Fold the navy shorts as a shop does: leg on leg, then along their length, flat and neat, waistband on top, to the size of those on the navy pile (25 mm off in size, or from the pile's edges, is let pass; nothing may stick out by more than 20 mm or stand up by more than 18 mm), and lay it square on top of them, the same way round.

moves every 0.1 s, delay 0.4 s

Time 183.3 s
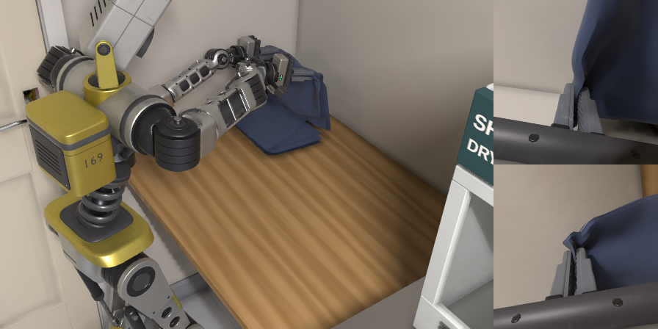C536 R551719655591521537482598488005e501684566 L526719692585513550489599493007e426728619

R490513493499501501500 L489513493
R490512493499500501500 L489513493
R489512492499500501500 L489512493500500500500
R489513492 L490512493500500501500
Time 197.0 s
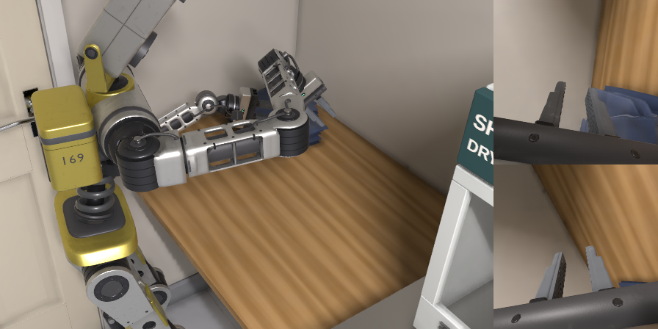C536 R555712580567574505427567487028e522672505 L528734624597521509479598496028e411750599

B500500494
B500500495
B500500496
hold
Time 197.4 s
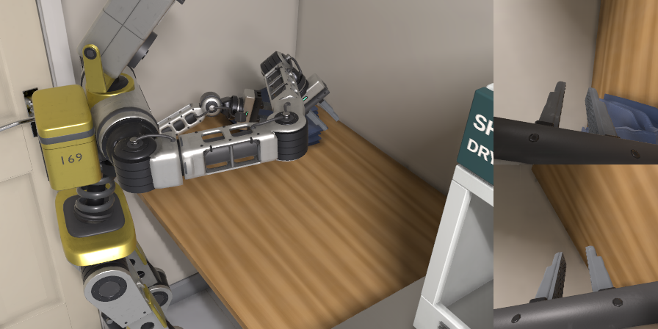C536 R556712576568574503427567489028e521672502 L531734621598521506479598497028e413750599

hold
hold
hold
hold
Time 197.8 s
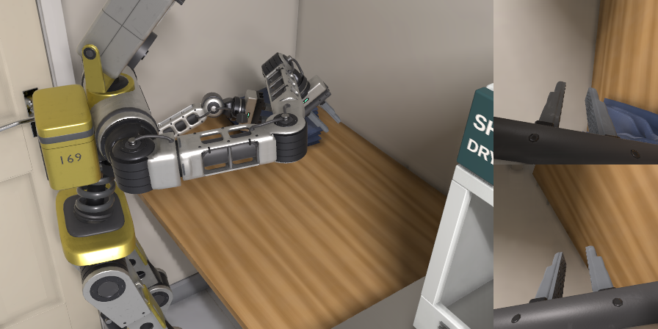C536 R557712574568574502427567490028e520672500 L532734619598521505479598497028e414750599

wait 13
R499504502502499502540
R497508503504497505540
R496510504505496507540
R496511504506496508540
R495513505507495509537
R495514506507495509500
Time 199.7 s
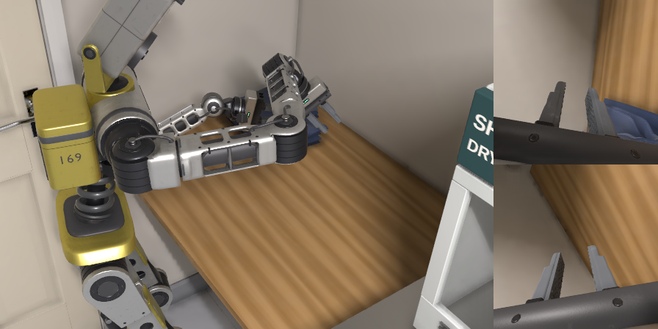C536 R556713574566575504425566491049e520672500 L532734619598521505479598497028e414750599

R494515506508494509500
R494516506509494510500
R494517507509494511500
R494518507509494511500
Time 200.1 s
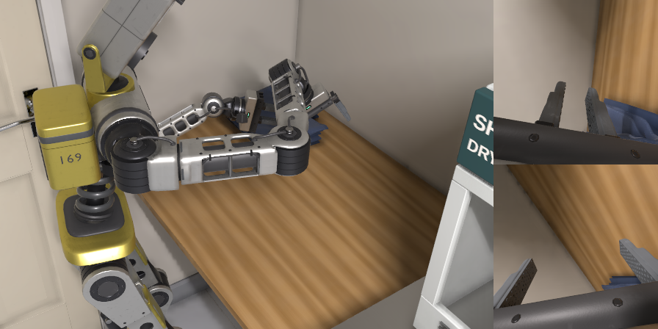C536 R554718576555582516418557491110e521676496 L532734619598521505479598497028e414750599

R494518507509493511500
R494518507509493512500
R493518507509493512500
R493517507510493511500
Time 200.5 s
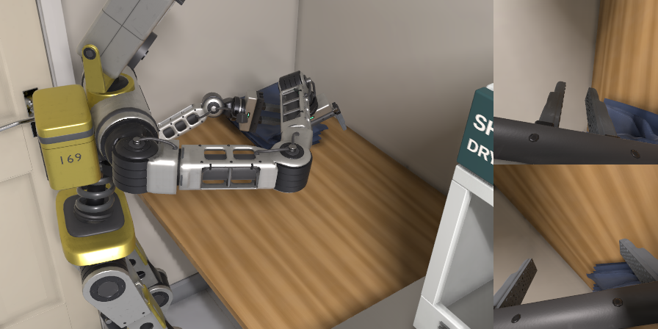C536 R552725579540586532411545490110e522683491 L532734619598521505479598497028e414750599

R494517507510494511500
R494518507509494511500
R494517507508493511500
R493516507508493511500
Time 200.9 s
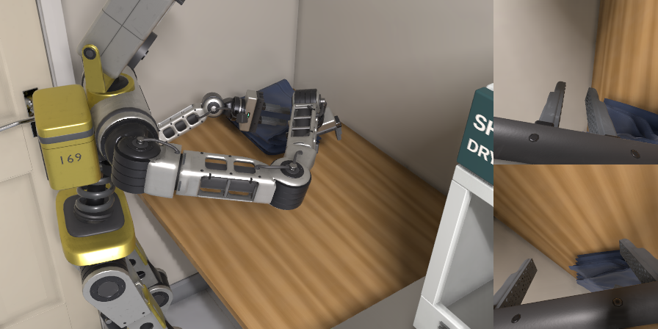C536 R549732582522586545406532486110e521691487 L532734619598521505479598497028e414750599

R494515507508494510500
R495515506508495509500
R495514505507496509500
R495512505506496508500
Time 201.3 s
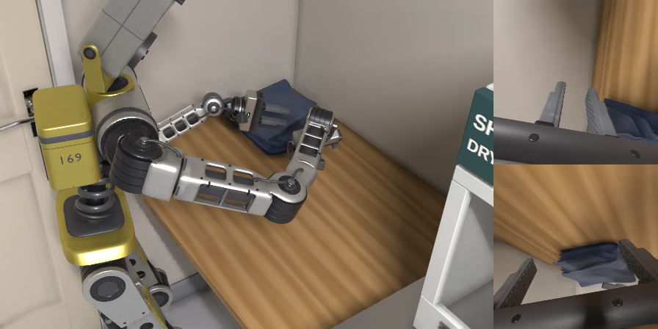C536 R546740585503581558404518480110e519699486 L532734619598521505479598497028e414750599

R496511504505496507500
R496509504505496506500
R498505502
hold
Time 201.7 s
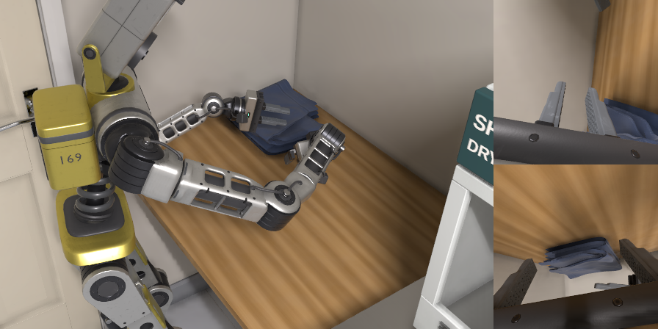C536 R544747588486573567404506474110e516706488 L532734619598521505479598497028e414750599

R500500500
hold
hold
L501498500499500499500
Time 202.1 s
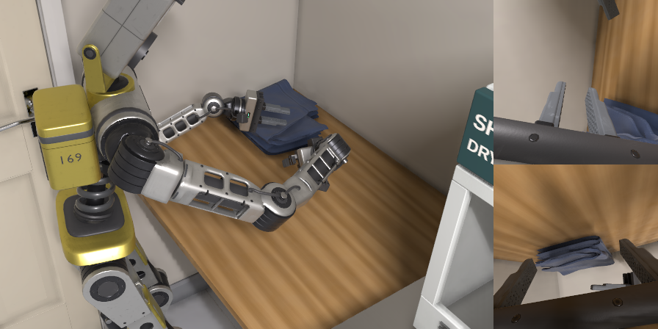C536 R542750590477567571405500469110e514710492 L532734619598521505479598497028e414750599

L502494500496500497500
L504488500492500494500
L505481500488500491500e504500501
L506473500484499487500e505500502
L506467502480499484500e506499502
L505461506475500481500e508499502
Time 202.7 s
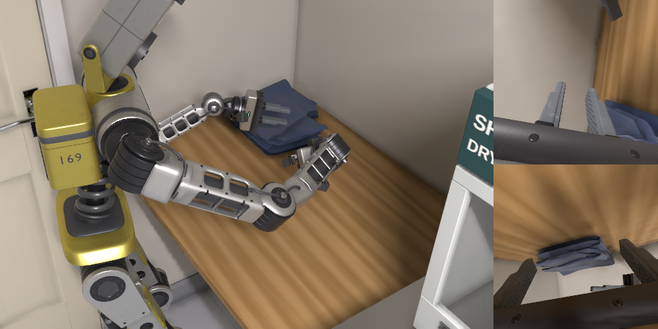C536 R542750590477567571405500469110e514710491 L532733619598519504481598494028e414750599

L503456511471500479500e509499502
L500453515467500477500e510499502
L496451521463501474500
L491452529460502472500
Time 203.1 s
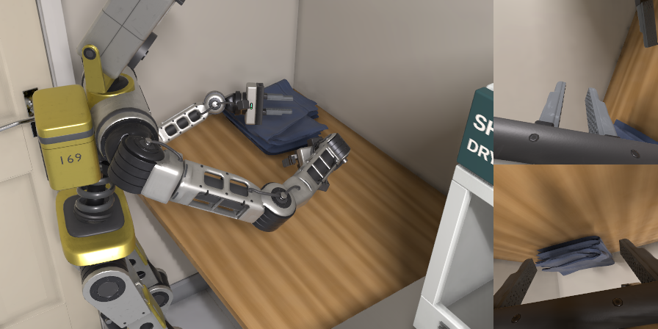C536 R542750590477567571405500469110e514710492 L535722619600501503500596471028e417750599

L486455537457502471500
L482461544455503470500
L480470549453504468500
L478480554451504467500
